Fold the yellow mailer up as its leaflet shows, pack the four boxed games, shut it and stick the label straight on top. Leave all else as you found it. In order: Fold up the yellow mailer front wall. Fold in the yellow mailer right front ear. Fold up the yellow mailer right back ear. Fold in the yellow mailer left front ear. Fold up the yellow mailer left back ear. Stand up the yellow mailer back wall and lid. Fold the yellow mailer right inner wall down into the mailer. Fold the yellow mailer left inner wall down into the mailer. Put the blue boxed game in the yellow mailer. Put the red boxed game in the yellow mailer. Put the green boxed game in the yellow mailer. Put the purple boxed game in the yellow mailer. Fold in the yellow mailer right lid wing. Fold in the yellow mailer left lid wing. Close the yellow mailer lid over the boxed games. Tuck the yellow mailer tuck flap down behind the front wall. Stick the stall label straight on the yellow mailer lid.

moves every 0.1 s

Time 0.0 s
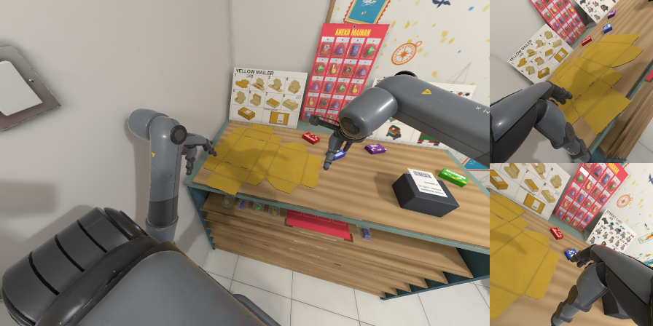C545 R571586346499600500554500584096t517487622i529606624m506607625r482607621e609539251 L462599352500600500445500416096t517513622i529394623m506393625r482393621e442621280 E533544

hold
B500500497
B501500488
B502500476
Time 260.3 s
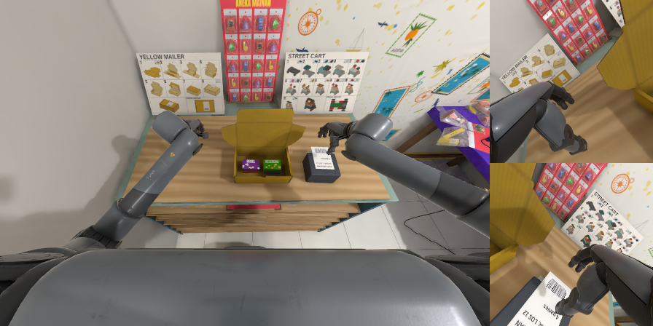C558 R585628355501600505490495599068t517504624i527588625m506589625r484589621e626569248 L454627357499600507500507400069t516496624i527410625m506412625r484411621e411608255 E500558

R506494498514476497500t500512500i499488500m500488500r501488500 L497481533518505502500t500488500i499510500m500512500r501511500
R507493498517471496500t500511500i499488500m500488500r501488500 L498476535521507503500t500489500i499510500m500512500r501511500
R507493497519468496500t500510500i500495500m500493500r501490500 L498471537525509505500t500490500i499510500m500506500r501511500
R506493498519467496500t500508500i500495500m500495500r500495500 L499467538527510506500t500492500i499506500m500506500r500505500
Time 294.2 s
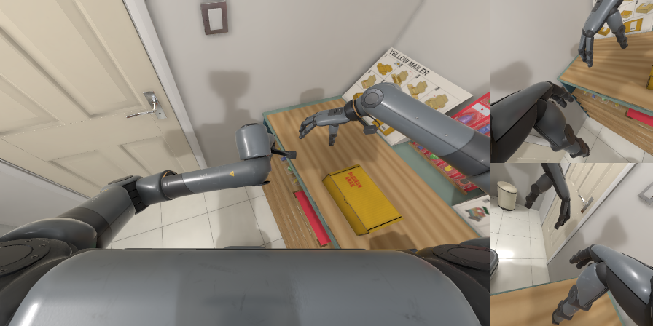C558 R569615349500600500409500541094t517491623i529602625m506602625r482602621e625561260 L522618327513599493479495402084t517504623i528403625m506403625r483403621e427598285 E500558

B513499420
B513498419
R500500499 B513498420
B513498423
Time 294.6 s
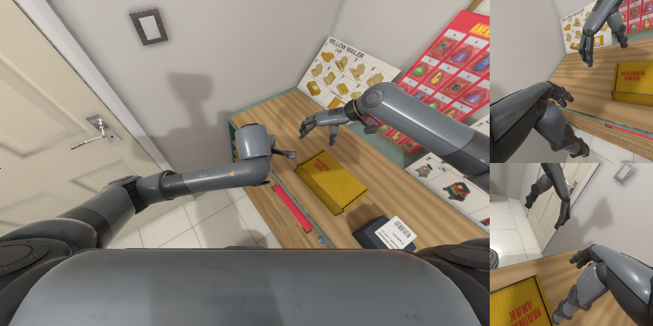C558 R569615349500600500409500541094t517491623i529602625m506602625r482602621e626560257 L522618327513599492479495402084t517504623i528403625m506403625r483403621e429598287 E500558

B512499426
B512499429
B511499433
B510499438
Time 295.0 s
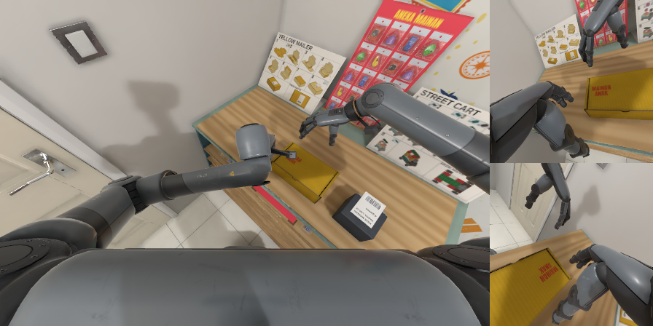C558 R569615349500600500409500541094t517491623i529602625m506602625r482602621e625560260 L522618327513599492479495402084t517504623i528403625m506403625r483403621e426598285 E500558

B508499445
R499499500 B508499451
B506499459
B505499468
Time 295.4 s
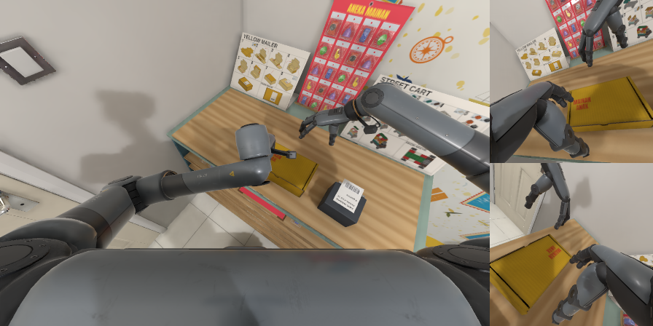C558 R568615349500600500409500541094t517491623i529602625m506602625r482602621e625561260 L522618327513599493479495402084t517504623i528403625m506403625r483403621e426598285 E500558

B503499477
R498500500 B502499486
L498499500
hold
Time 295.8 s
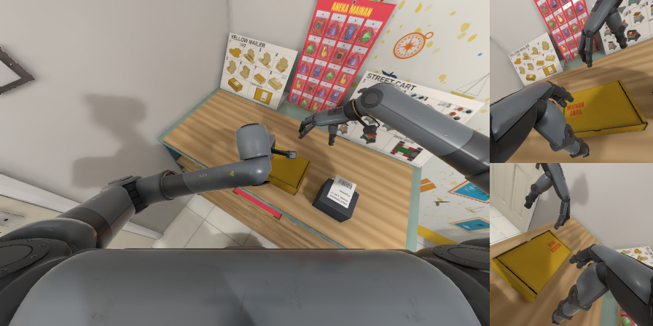C558 R568615350500600500409500541094t517491623i529602625m506602625r482602621e624561261 L522618327513599493479495402084t517504623i528403625m506403625r483403621e426598285 E500558

hold
hold
hold
R506503497494506498500t500505500i500496500m500497500r500497500 L499497507500509500500t500496500i500503500m500503500r500504500 B500500500
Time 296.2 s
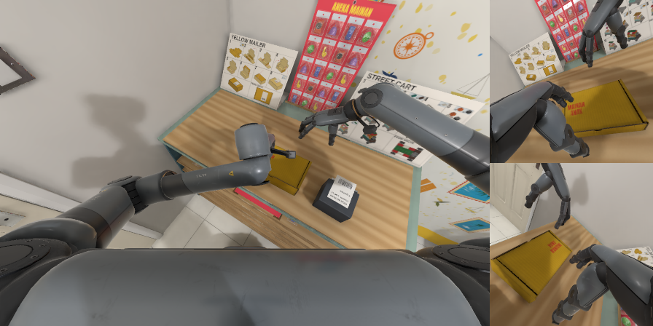C558 R568615350500600500409500541094t517491623i529602625m506602625r482602621e625561261 L522618327513599493479495402084t517504623i528403625m506403625r483403621e426598285 E500558

R512506495487512495500t500510500i499491500m500491500r501491500 L497494515501518500500t500490500i499509500m500509500r501509500
R517510493481518493500t500513500i499489500m500488500r501488500 L495492523501526500500t500487500i499512500m500512500r501512500
R520512492477522492500t500511500i499489500m500488500r501488500 L494492527501533500500t500488500i499511500m500512500r501512500
R524514491474524491500t500512500i499489500m500488500r501488500 L494493531501537499500t500488500i499511500m500512500r501512500
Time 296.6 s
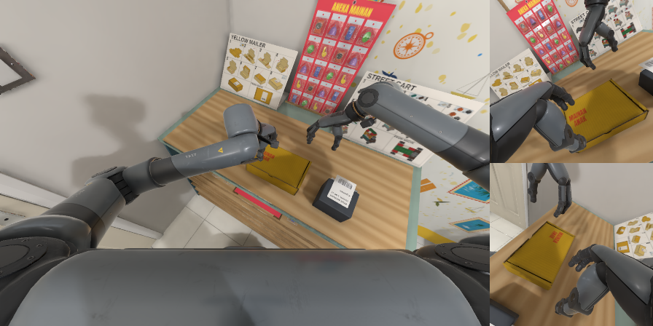C558 R574618346505597477419518557072t517503624i528591625m506592625r483592621e624560264 L520615334510599490451496413064t517493624i527413625m506413625r484413621e420591289 E500558

R526515489473525490500t500514500i499489500m500488500r501488500 L494496532501539499500t500489500i499512500m500512500r501512500
R526516488473525490500t500513500i499489500m500488500r501488500 L494501533501539499500t500490500i499512500m500512500r501511500
R527516488473525490500t500510500i499489500m500488500r501488500 L493507533501539499500t500491500i500505500m500505500r500505500
R527516488472526490500t500501500i500498500m500499500r500495500 L493513533501539499500t500498500i500505500m500504500r500504500
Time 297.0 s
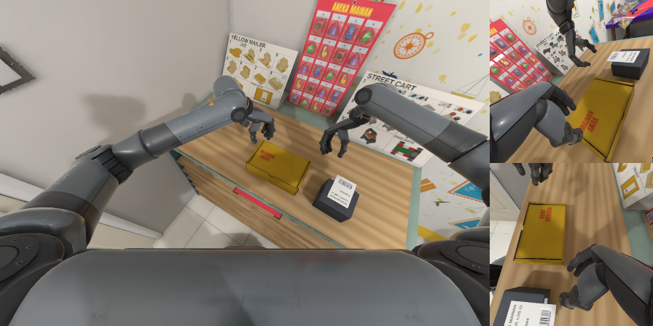C558 R585624340502579438449553567043t517518624i526578625m506578625r485577621e621561270 L517615348504599487411498454037t517480624i526427625m506428625r485428621e420579297 E500558

R527516488473526490500t501512498i499492499m500496499r500495500 L494518532501539500500t500498500m500502500
R527516488474524490500t500501500i500496500m500496500 L495521530502537499500
R527515488475523491500t500503500m500495500 L496521527502533499500t500499500
R525514487476522491500t500503500i500497500m500499500 L496520523501527500500t500497500i500502500m500501500
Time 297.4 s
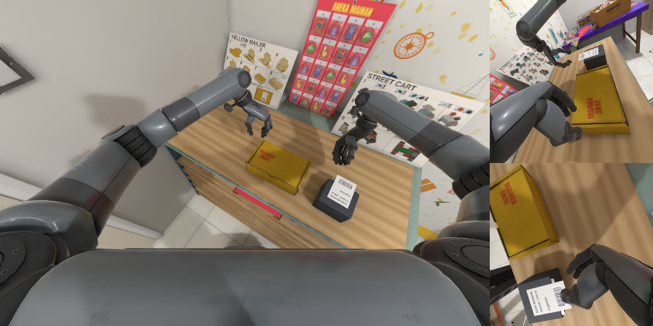C558 R598631333479545413486587548030t517523623i526570625m506571624r485570621e616565276 L514624363498599488401500514031t517478624i526431625m506430625r485430621e437573305 E500558

R523513487477521491500t501517496i499490498m500497499 L496516518501522500500t500498500i500500499
R521512488479519492500t500499500i500501500m500499500 L496511511501515500500t500499500i500499500
R518510491483515494500i500503500 L497505504501506500500i500499500
R510509492489510496500
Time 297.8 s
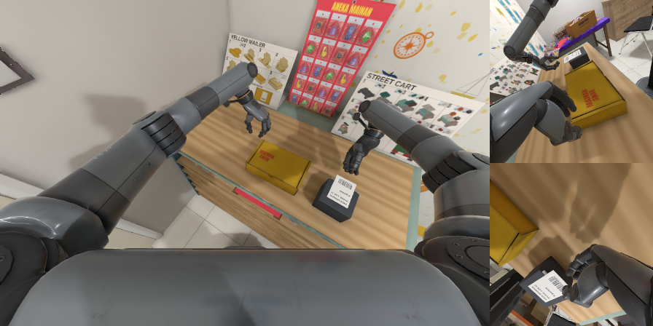C558 R606636328457520412506598519025t517528623i525568624m506570624r485570621e608570284 L513629368497599490407501537029t517476624i526430625m506431625r485430621e453567308 E500558

R501509493
R497511493
R497512493
R499509495
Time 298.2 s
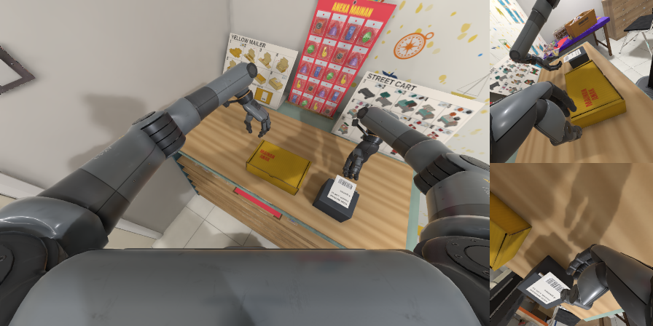C558 R606641325454517413508599515030t517524623i526570624m506570624r485570621e608572283 L513629368496599490407500536029t517476624i526431625m506431625r485430621e454567308 E500558

hold
hold
hold
hold
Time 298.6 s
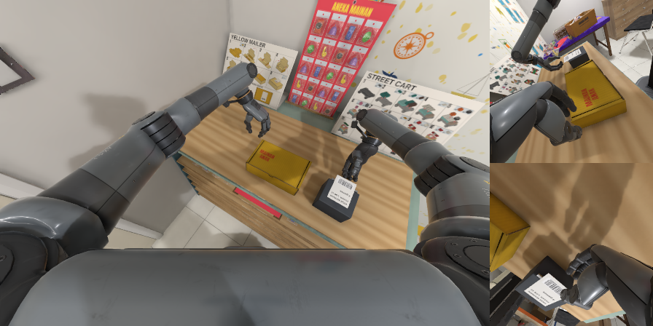C558 R606642325454517413508599515030t517524623i526570624m506570624r485570621e608573283 L513629368496599490407500536029t517476624i526431625m506431625r485430621e453567308 E500558

hold
R499500501
hold
hold
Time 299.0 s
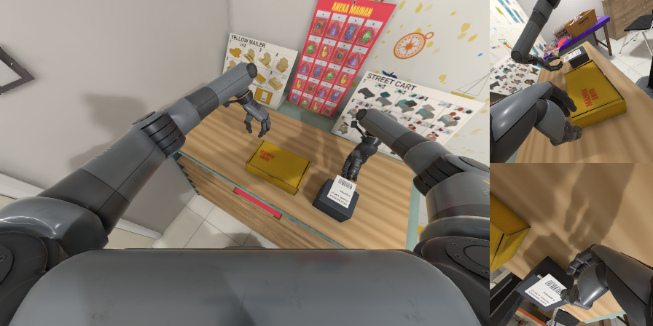C558 R606642325454517413508598515030t517524623i526570624m506570624r485570621e607573283 L513629368496599490407500536029t517476624i526431625m506431625r485430621e453567308 E500558

hold
hold
R496499495
R492500490500499500500e513495487
R492500488
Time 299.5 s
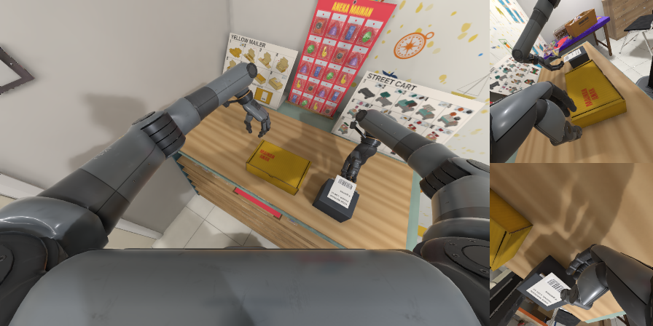C558 R604642324454517413508598515030t517524623i526570624m506570624r485570621e610572280 L513629368496599490407500536029t517476624i526431625m506431625r485430621e453567308 E500558

R494500489
R495500490
R495500490
R496500494
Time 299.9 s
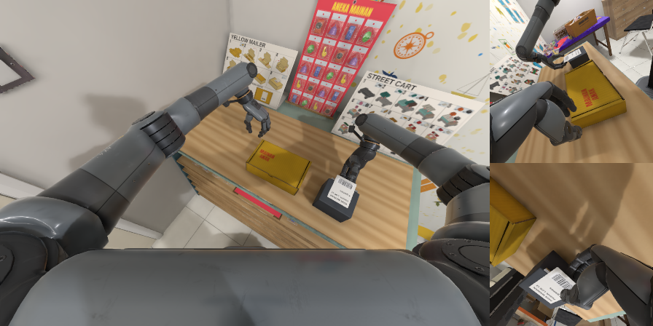C558 R601641319455517412508598516030t517524623i526570624m506570624r485570621e615570275 L513629368496599490407500536029t517476624i526431625m506431625r485430621e453567308 E500558

hold
hold
Rt500502500i500498500m500498500r500497500
Rt500505500i500496500m500495500r500495500
Rr500495500
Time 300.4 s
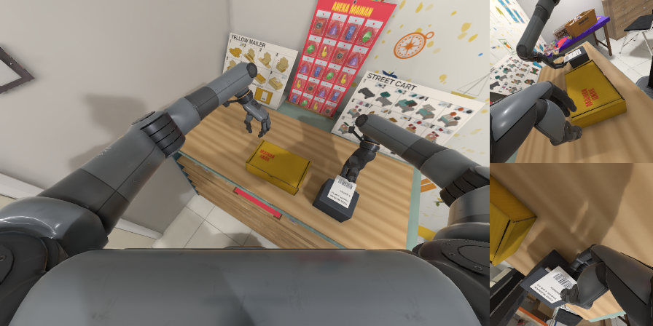C558 R601642318455517413508598515026t517525623i525568624m506568624r486568621e615570275 L513629368496599490407500536029t517476624i526431625m506431625r485430621e453567308 E500558

Rt500504500i500496500m500495500r500494500
Rt500503500i500496500m500495500r500494500
Rt500503500i500496500m500495500r500494500
Rt499503500i500496500m500495500r501494500
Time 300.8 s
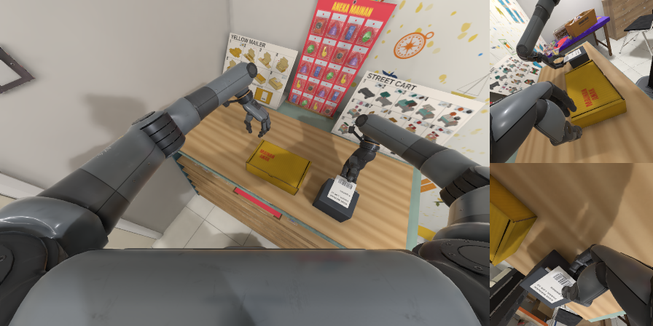C558 R601642318455517413508598515016t517530623i525563624m506562624r486561621e615570275 L513629368496599490407500536029t517476624i526431625m506431625r485430621e453567308 E500558

Rt499504500i500496500m500495500r501494500
Rt500504500i500496500m500495500r501494500
Rt500504500i500495500m500495500r500494500
Rt500504500i500495500m500495500
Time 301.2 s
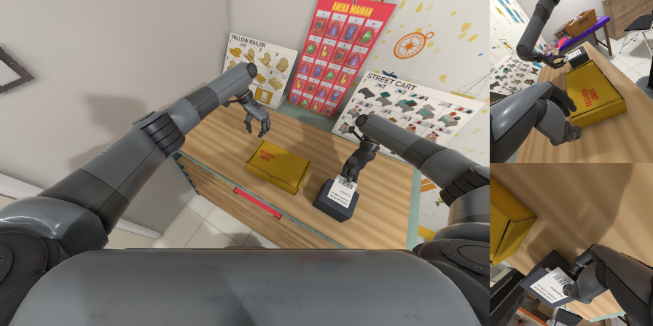C558 R601642318455517413508598515006t517534623i525558625m506556625r487553621e615570275 L513629368496599490407500536029t517476624i526431625m506431625r485430621e453567308 E500558

Rt500504500i500495500m500495500
Rt500504500i500495500m500497500
Rt500504500
Rt500502499i500499499r500497500
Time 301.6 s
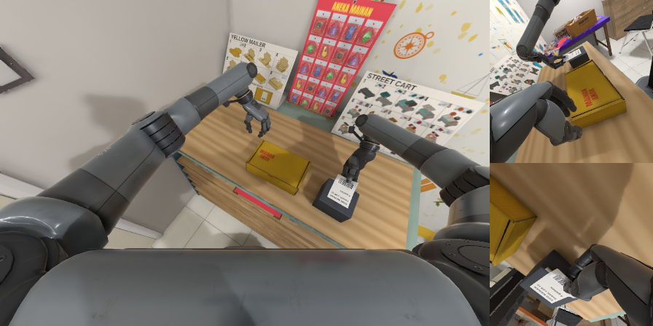C558 R601642318455517413508598515000t517538624i524553625m506552625r487551621e615570275 L513629368496599490407500536029t517476624i526431625m506431625r485430621e453567308 E500558

Rt501507497i500497498m500497498r500496500
Rt501511496i500495498m500496498
Rt501512496i500494498m500495498
hold
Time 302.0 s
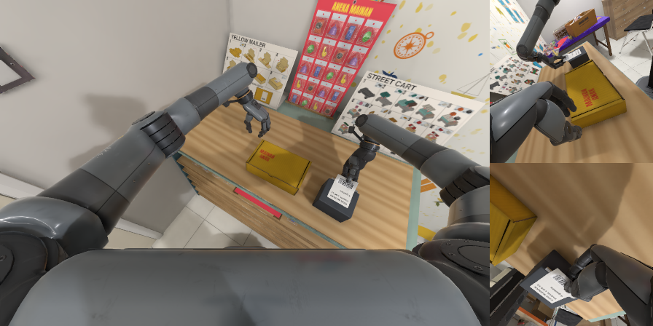C558 R601642318455517413508598516000t517539623i524552624m506552625r487548621e615570275 L513629368496599490407500536029t517476624i526431625m506431625r485430621e453567308 E500558

hold
hold
Rm500495497
hold
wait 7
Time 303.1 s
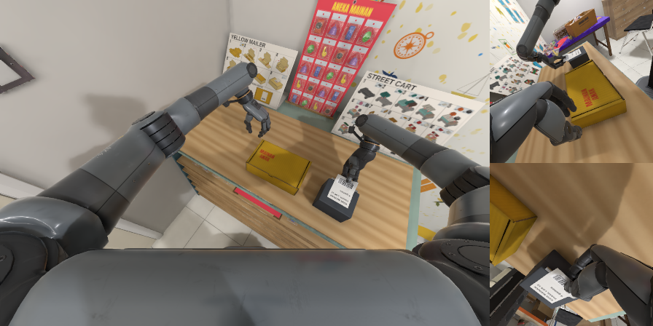C558 R601642318455517413508598516000t517539623i524552624m506551625r487547621e615570275 L513629368496599490407500536029t517476624i526431625m506431625r485430621e453567308 E500558

R500493500
R500485500
R501473501
R499464503500499500500
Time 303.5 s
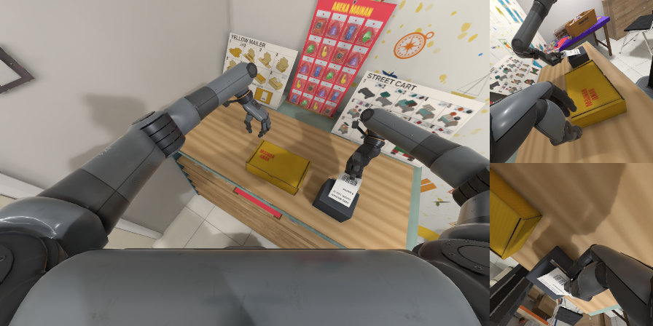C558 R601633318455518412508598516000t517539623i524552624m506551624r487547621e617567273 L513629368496599490407500536029t517476624i526431625m506431625r485430621e453567308 E500558

R493461504501492500500e506477503
R485466505502483500500e502472508
R478477506503477500500e496479516
R474488506503475499500e492485519
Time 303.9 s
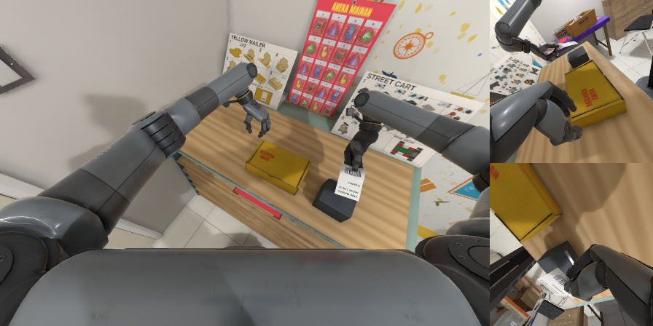C558 R595621320480521404503598521000t517539623i524552624m506551624r487547621e618558276 L513630368496599490407500536029t517476624i526431625m506431625r485430621e453567308 E500558

R473493505503473499500e490485520
R474494504503473500500e490487517
R475493504504473500500e490488516
R474494503504473500500e489488516
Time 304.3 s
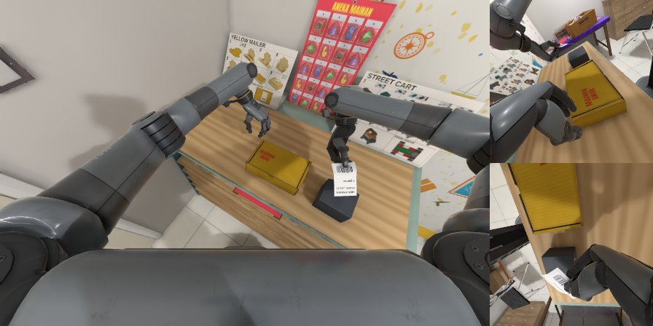C558 R585618322520527406494596526000t517539623i524552624m506551624r487547621e614551284 L513629368496599490407500536029t517476624i526431625m506431625r485430621e453567308 E500558

R474494502503473500500e488488516
R475495503503474501500e488487515
R477496502503474502500e489489513
R478496501503473502500e490493511
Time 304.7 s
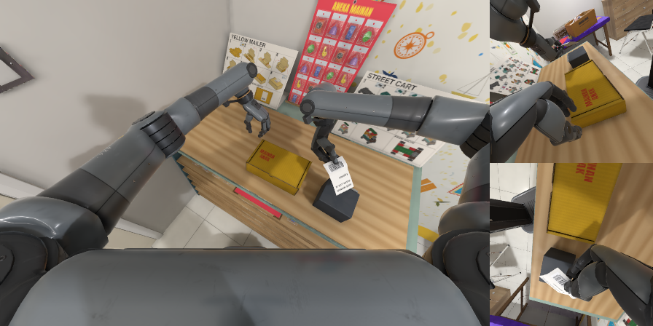C558 R576616323555532423482595526000t517539623i524552624m506551624r487547621e609546290 L513629368496599490407500536029t517476624i526431625m506431625r485430621e453567308 E500558

R479497501502473503500
R479497500502473503500
R480497500502473503500
R481498500502474503500
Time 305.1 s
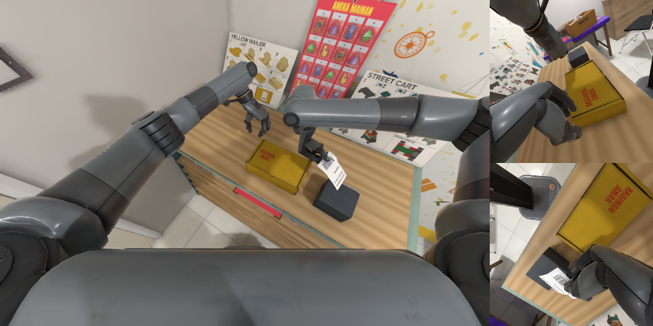C558 R569615325578536449470593521000t517539623i524552624m506551624r487547621e605545294 L513629368496599490407500536029t517476624i526431625m506431625r485430621e453567308 E500558

R481498499502474504500
R481498499502473504500
R482498499502473503500 L500500500
R482498499501473503500
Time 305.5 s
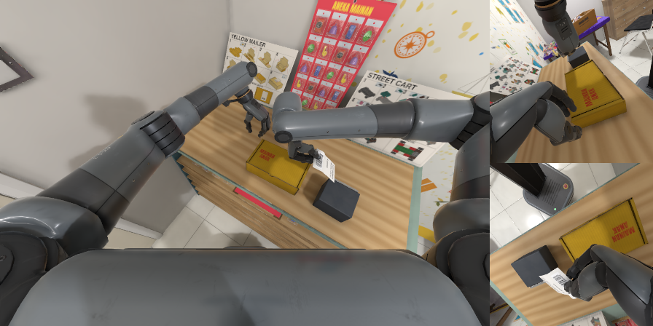C558 R560614326590542490458591507000t517539623i524552624m506551624r487547621e604545295 L513629368496599490407500536029t517476624i526431625m506431625r485430621e453567308 E500558

R482500500501473503500e498496501
R483502500501474504500
R484503499500474504500
R484505499498473503500
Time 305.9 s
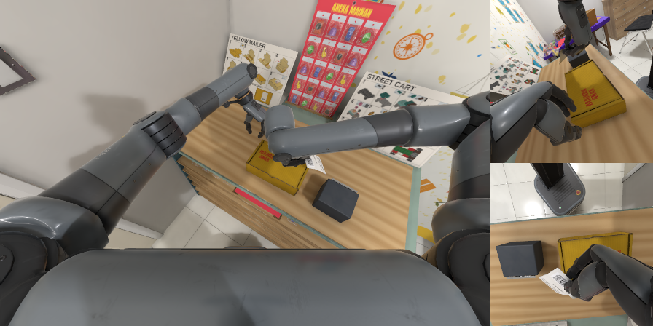C558 R552616327584547526454588490000t517539623i524552624m506551624r487547621e603545296 L513630368496599490407500536029t517476624i526431625m506431625r485430621e454567308 E500558

R484506500498473503500
R484508500498473504500
R485508500498473504500e504506496
R486508500498473503500
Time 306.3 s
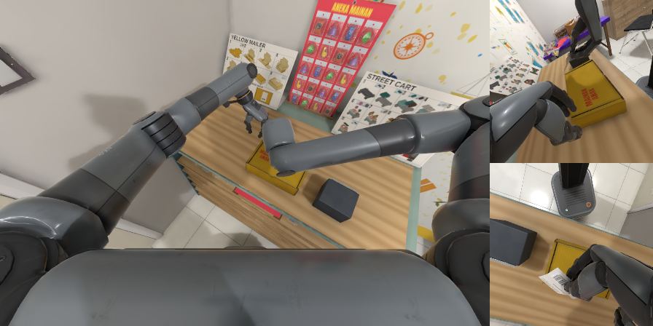C558 R544619328564552556458585469000t517539623i524552624m506551624r487547621e604546295 L513630368496599490407500536029t517476624i526431625m506431625r485430621e454567308 E500558

R486508501498473503500
R485507502498474504500
R486507501498476503500
R489506501498479503500
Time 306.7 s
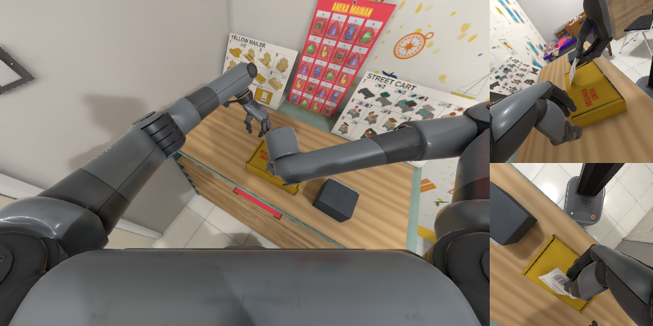C558 R537623329537556574470583453000t517539623i524552624m506551624r487547621e606547293 L513629368496599490407500536029t517476624i526431625m506431625r485430621e454567308 E500558

R494504501499487502500
hold
R500500500
hold
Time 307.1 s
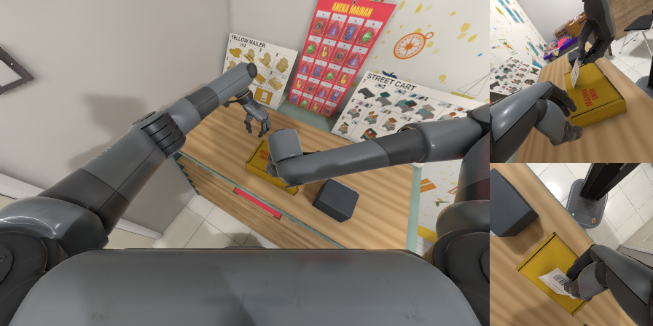C558 R536623329530557577472582450000t517539623i524552624m506551624r487547621e607547292 L513629368496599490407500536029t517476624i526431625m506431625r485430621e453567308 E500558

R500501500500500499500
R500504499504500496500
R500508499509499493500
R500512499513498490500
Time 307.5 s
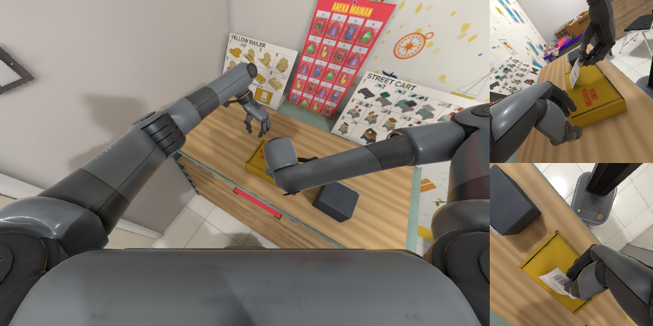C558 R536626330533547582479588457000t517539623i524552624m506551624r487547621e605549294 L513629368496599490407500536029t517476624i526431625m506431625r485430621e454567308 E500558

R500513499515498489500
R500512498514498490500
R500510499512499491500
R500506499507499495500
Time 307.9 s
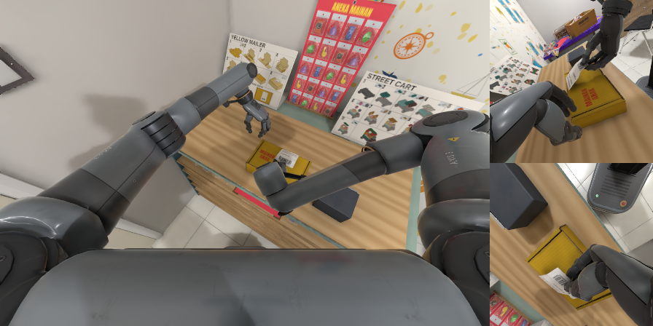C558 R536630329537526589493597475000t517539623i524552624m506551624r487547621e598558298 L513629368496599490407500536029t517476624i526431625m506431625r485430621e454567308 E500558

hold
R500500500500500500500
hold
L502500499
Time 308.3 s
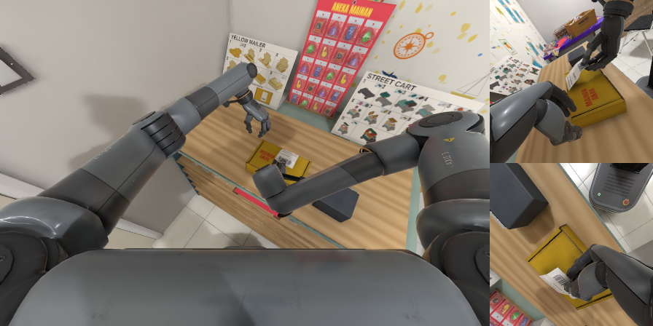C558 R536630329537525590493597476000t517539623i524552624m506551624r487547621e597558298 L513629368496599490407500536029t517476624i526431625m506431625r485430621e454567308 E500558

R499503501500502499500 L512501494
R499507501500504498500 L522502488
R500508502500504499500 L528502484m500499500
R501506502 L528503484
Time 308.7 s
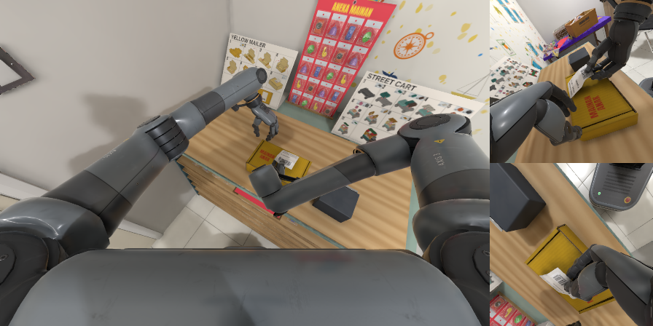C558 R536633330541525588494597476000t517539623i524552624m506551624r487547621e595561299 L523630363496599490407500536029t517476624i526431625m506431625r485430621e455569307 E500558

R501503501500500500500 L528503485
L526502486
L516501491
Rt502511496i500495498m500494497
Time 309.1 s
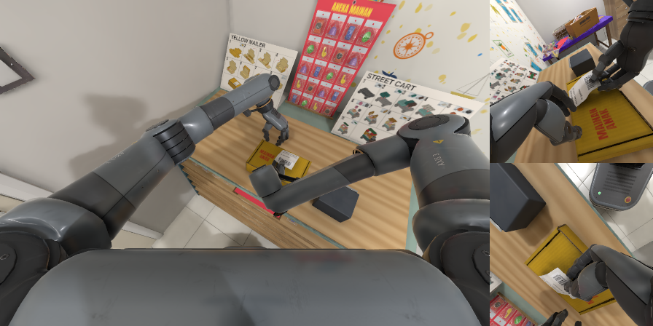C558 R536633330541525588494597476000t517539623i524552624m506551624r487547621e594561299 L531631358496599490407500536030t517476624i526431625m506430625r485430621e458571306 E500558

hold
hold
hold
hold
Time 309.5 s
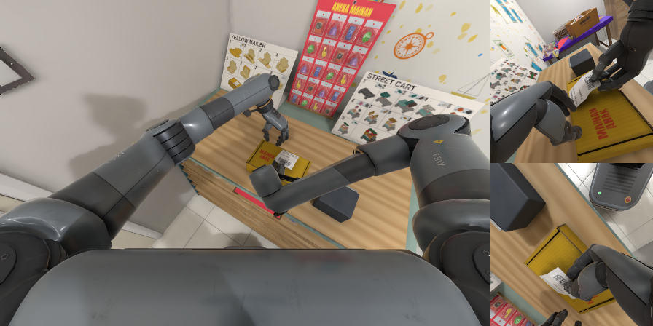C558 R537633330541525588494597476000t517539623i524552624m506551624r487547621e595561299 L531631358496599490407500536030t517476624i526431625m506430625r485430621e459571306 E500558

L499500501
hold
hold
hold
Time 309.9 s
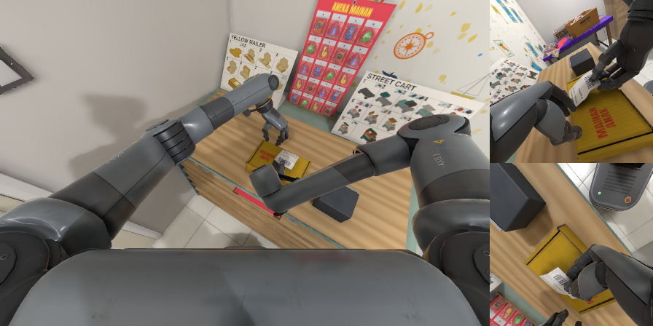C558 R537633330541525588494597476000t517539623i524552624m506551624r487547621e595561299 L531631359496599490407500536030t517476624i526431625m506430625r485430621e459570306 E500558

L514500491
L528500481
L537501475
L539503476e517500496
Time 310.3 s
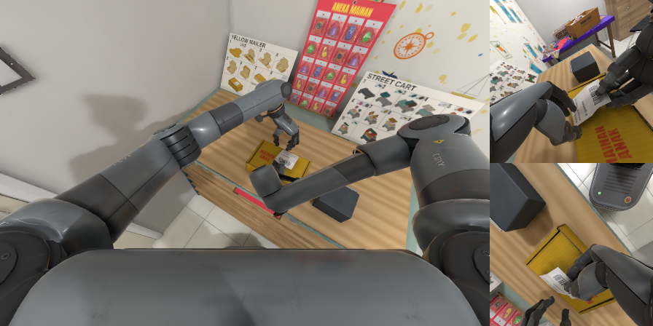C558 R537633330541525588494597476000t517539623i524552624m506551624r487547621e595561299 L543632351496599490407500536030t517476624i526431625m506430625r485430621e462572305 E500558

L528511483
L514518491
L504519497
R499500500 L500515499
